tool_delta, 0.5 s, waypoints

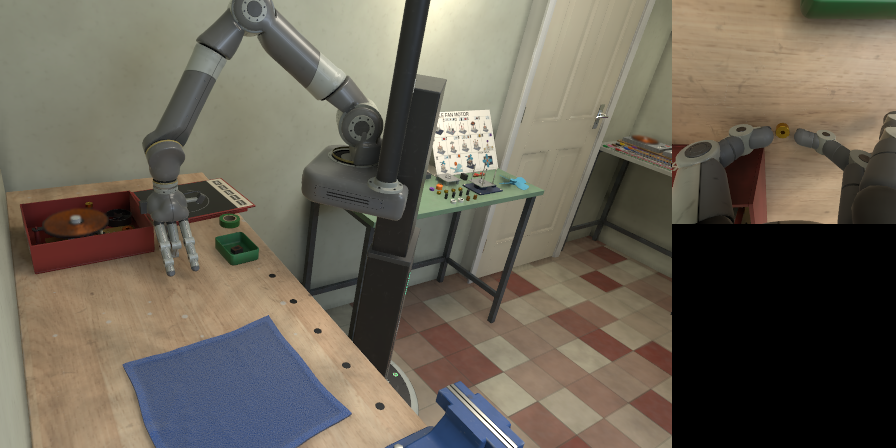R -364 722 1148, 2 100 -3, 54 -4 -84, 25, tips 0 -25 158, 30 125 157, 0 23 160, -30 124 157. Base. Camera 1615, 5 46 89, 99 -12 0

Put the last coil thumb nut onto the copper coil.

R500500500500500500486t500507500i500500501m500492500r500501500 B500500500
